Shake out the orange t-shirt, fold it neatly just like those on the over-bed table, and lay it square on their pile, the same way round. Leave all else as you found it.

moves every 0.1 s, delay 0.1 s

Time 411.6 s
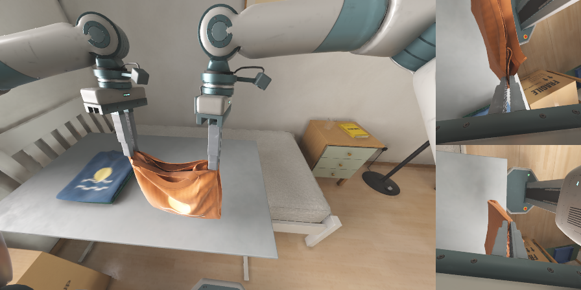C540 R498570311494597475480474406006e586501316 L440572325494597475471474408007e368525310

hold
hold
hold
hold
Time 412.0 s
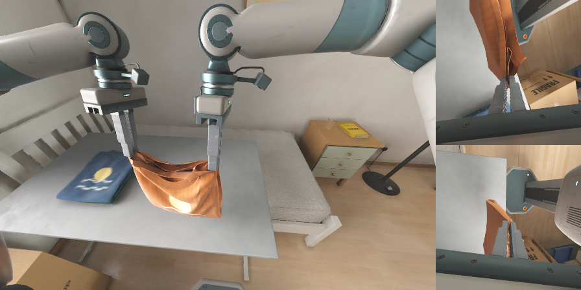C540 R498570311494596474480474406006e586501316 L440572325494597475471474408007e368525310

R503499498 L503498499
hold
hold
hold
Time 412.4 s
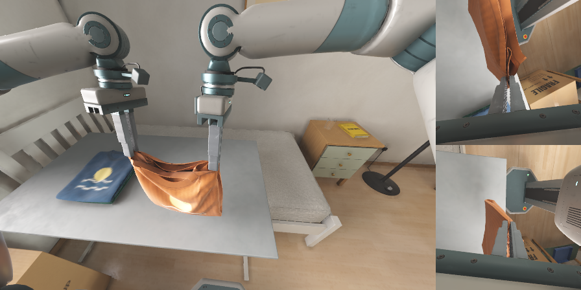C540 R499570311494596474480474406006e587501316 L440572325494597475471474408007e368525310

hold
hold
hold
L501499498
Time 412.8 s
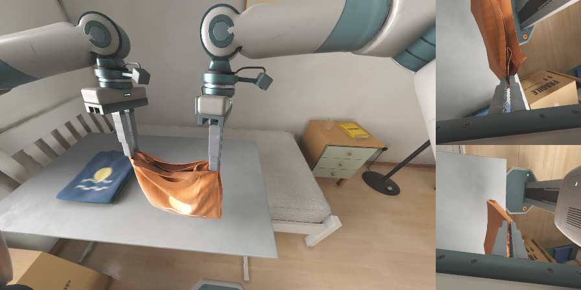C540 R499570311494596474480474406006e587501316 L440572325494597475471474408007e368525310

hold
hold
hold
hold
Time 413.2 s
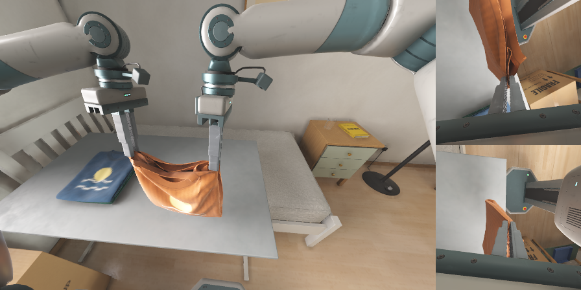C540 R499570311494596474480474406006e587501316 L440572324494597475471474408007e368525310

hold
hold
hold
hold
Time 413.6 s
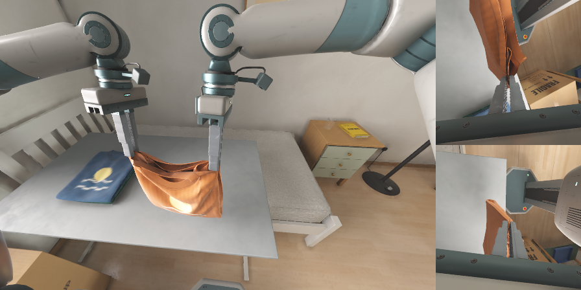C540 R499570311494596474480474406006e587501316 L440572324494597475471474408007e368525310

hold
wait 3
B501504501
B503512502
R500500499500501500500 B505522503
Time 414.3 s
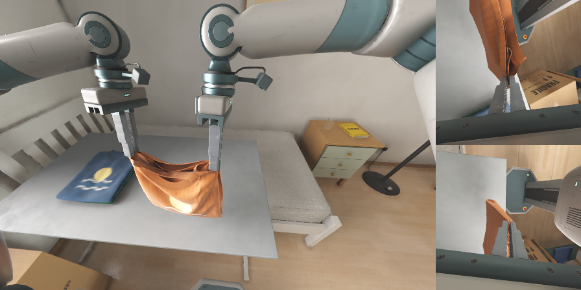C540 R499570311494596474480474406006e585501317 L440572325494597475471474408007e366525311

B507531505
R497500500 B508539507
B510547508
B512553508
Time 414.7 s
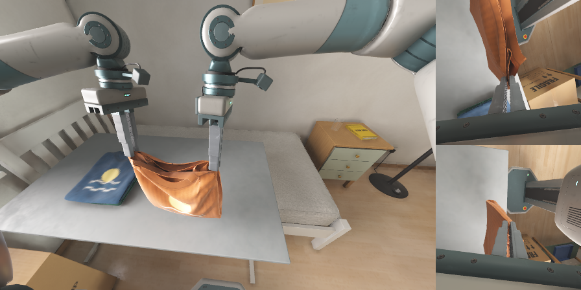C540 R499571311494596474479473406006e584501317 L440572325494597475471474408007e364525311

B513559509
B513564511
B514568512
B515570512
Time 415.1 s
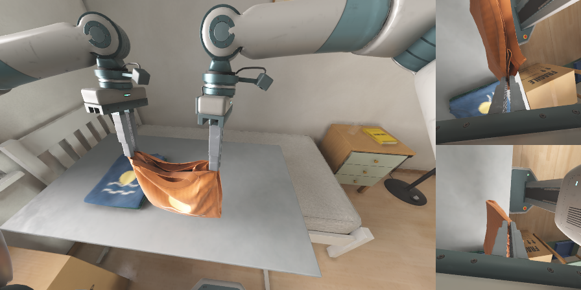C540 R499571311494596474479473406006e583501317 L440572325494597475471474408007e363525311

B516572512
B516572512
B515571511
B514568511
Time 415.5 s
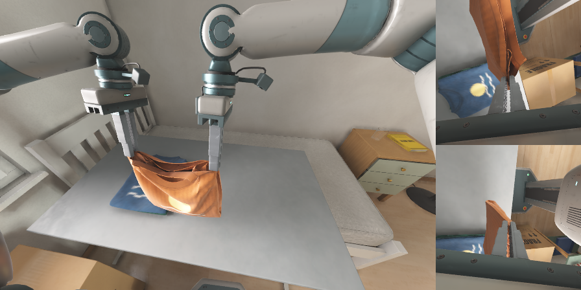C540 R499571311494596474479473406006e587501316 L440572324494597475471474408007e368525310

B514565511
L502498498500500500500 B513560511
B512555509
B511548508
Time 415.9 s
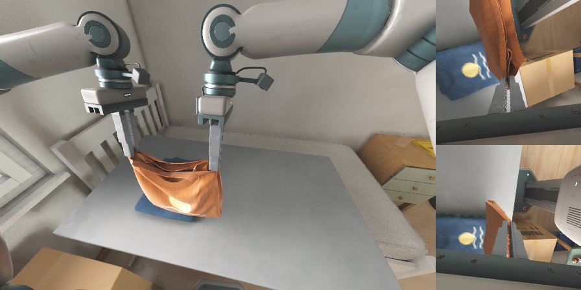C540 R499571311494596474479474406006e588501316 L441572324494597474471474408007e369525310

B509541507
B507533506
B505524504
B504514502
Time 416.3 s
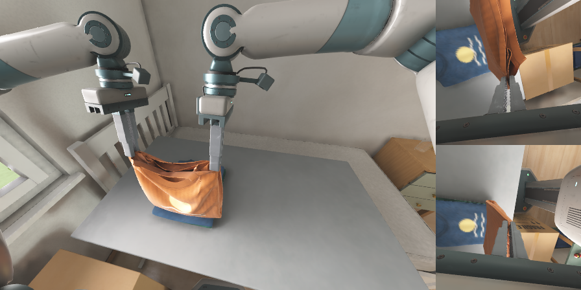C540 R500571310494596474479474406006e589501315 L441572324494596474471474408007e369524310

B501506501
hold
hold
hold
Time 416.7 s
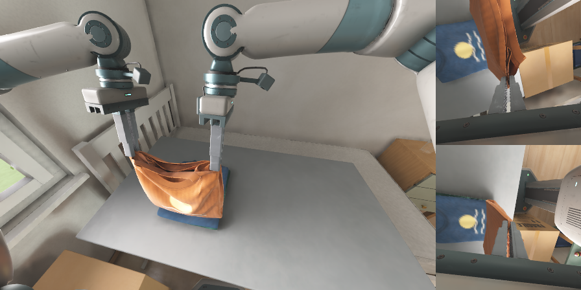C540 R499571311494596474479474406006e588501316 L441572324494596474471474408007e368525310

hold
hold
hold
hold
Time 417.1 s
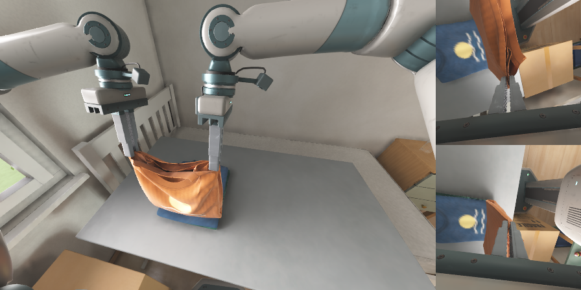C540 R499571311494596474479474406006e587501316 L440572325494596474471474408007e368525310

hold
hold
hold
hold
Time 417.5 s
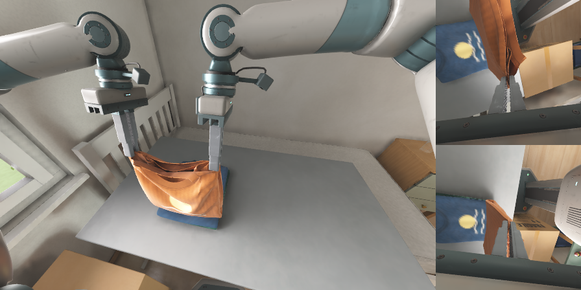C540 R499571311494596474479474406006e587501316 L440572325494596474471474408007e368525310

hold
R500501498 L500501497
R500503496500499500500 L499502495500499500500
R498506494 L498505492
R497508493501498500500 L497508490500498500500
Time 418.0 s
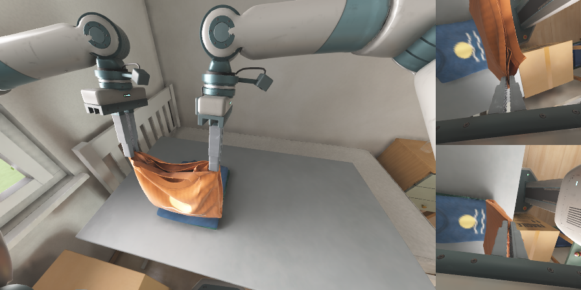C540 R499571310494596474480473406006e587502316 L440573324494596474471474408007e367525310

R497512492501498500500 L496512488500498501500
R497515491501497501500 L496515487501498501500
R498518492 L497518488500498501500
R499520494 L498521491
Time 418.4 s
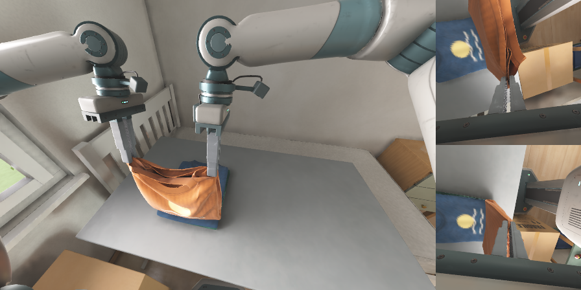C540 R498575308494597475482474405006e586503318 L439577321494597475473474407007e365528308

R500522496499499500500 L499523494499499500500
R500523498e498513508 L500523497499500500500
R501522501498500500500e499513507 L502522501498500500500
R502520505498500501500 L502520504
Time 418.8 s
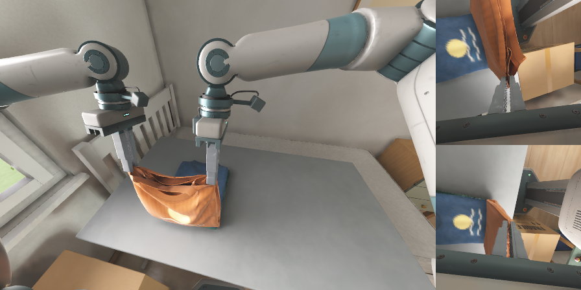C540 R497582307495596474483473405006e585507320 L438584319494596474474473407007e363532308

R504518510 L503518509498500501500
R505516514498500501500 L504516512
R505515516 L505514515
R505515517 L505514516499500500500
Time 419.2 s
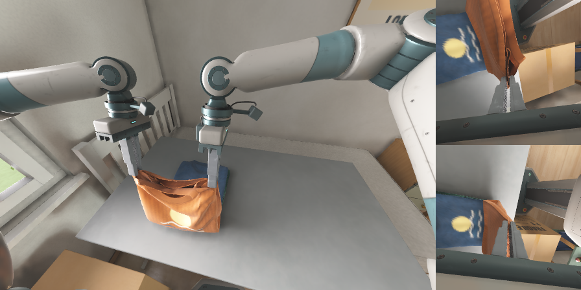C540 R498588311494596472483471406006e586512322 L439590322494596472475471408007e365535311

R505514517499500500500 L505514516499500500500e508506510
R505514517 L505514516498500500500e508505510
R505514518498500500500 L505513516
R506514518 L505513516499500501500
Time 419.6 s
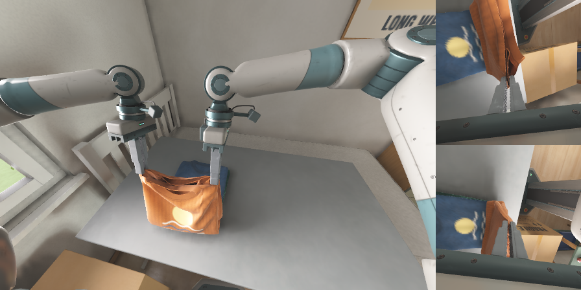C540 R499593316494595470483470406006e587517324 L440595328494595470474469408007e368536314

R506514518499500501500 L505513517499500501500
R506514517499500501500 L505513516
R505514517 L505514516499500500500
R505515517499500500500e499514505 L505514516499500500500
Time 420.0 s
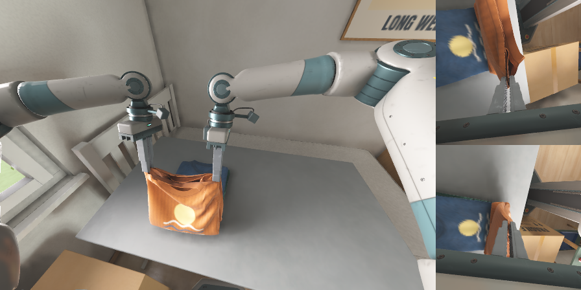C540 R500598322493595469483468407006e588522325 L441599333493595468475467409007e370538317

R505515517499500500500e499512504 L505515516
R505515516 L505515516
R505516516499500500500 L505515515499500500500
R505516516 L505515515
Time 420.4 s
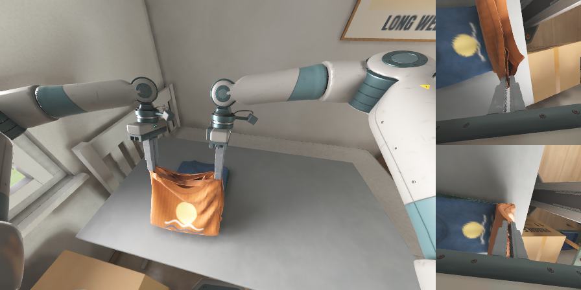C540 R502602328493594467483466407006e587525326 L443604338493594467475466409007e373541320

R505516516499500501500 L505515515
R505516516 L504515515500500501500
R505516516 L504515516500500501500
R505516516500500500500 L504516515
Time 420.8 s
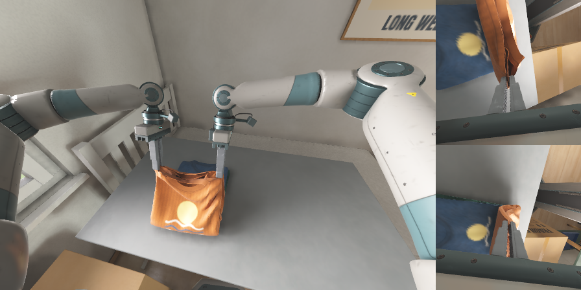C540 R503608334492594466484465408006e587530328 L444610344492594466475465410007e376544323

R504515514 L504514513499500500500
R504513512500500500500 L504513511
R503510509 L503510509
R503507506 L502507506
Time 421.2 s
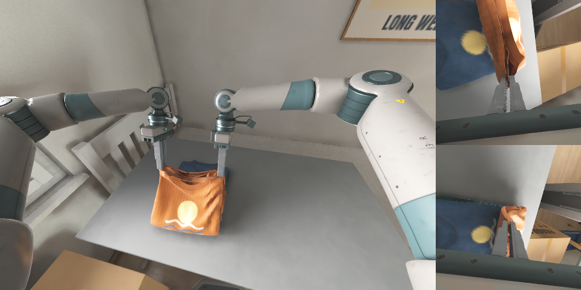C540 R504612338492594465484465408006e587534329 L445614348493593465475464410007e379546325

R502504503500500500500 L502503503
hold
hold
hold
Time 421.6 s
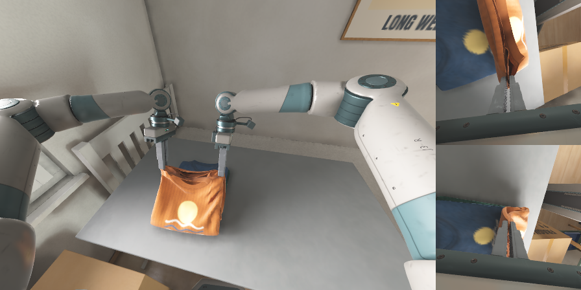C540 R504614339492593465484464408006e586535329 L445615349493593465475464410007e379547325

L501499499
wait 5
R501500501 L501500501
R502502503 L502502503e506498504
R502505506 L502505506e507500505
R503508509 L503507508
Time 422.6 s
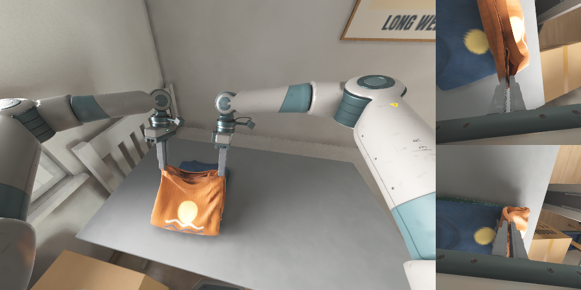C540 R505615341492593465484465408006e586536329 L445616351492593465475464410007e380547326

R504511511 L504510511
R505513514 L504512513
R505514515e494511503 L504513515
R505514516499500500500e493511503 L505514516
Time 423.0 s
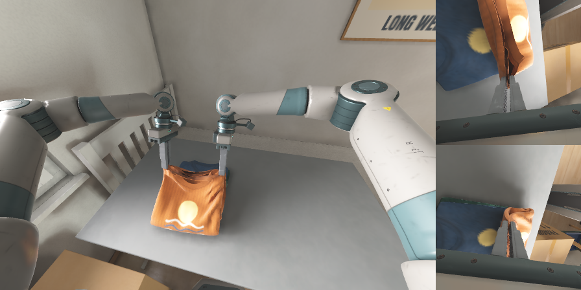C540 R506619345492593465484464408006e585539330 L446620355493593465475464410007e383548328

R505515516 L505514516500500501500
R505515516 L505514516
R505515516 L504514515
R505515516 L505514516500500500500
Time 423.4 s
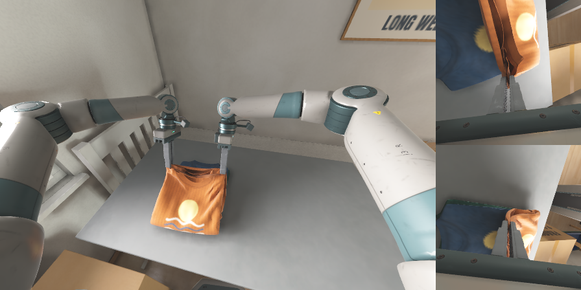C540 R507624350492593464484463408006e583542331 L447625359492593464475463410007e387551331

R505515516500500501500 L504514516500500500500
R504515516 L505514516499500500500
R505515517 L505514515
R505515517500500500500 L505514515
